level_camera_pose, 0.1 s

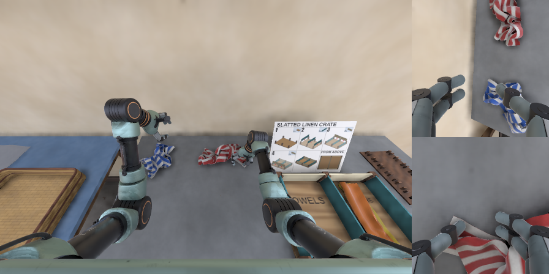R 199 710 431, -18 98 3, -97 -18 13, 44, tips 0 -31 146, 12 30 146, -12 30 147. L -178 435 440, 24 82 51, 0 53 -85, 44, tips 0 31 146, 12 -30 147, -12 -30 147. Base. Head 0 48. Camera 733, 0 74 67, 100 0 0
R550678358482598503403482513044t500500500i500500500m500500500 L455609360524582551500553415044t500500500i500500500m500500500 B500500500 E500500

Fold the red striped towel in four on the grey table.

R549678357481598504404481520044t500499500
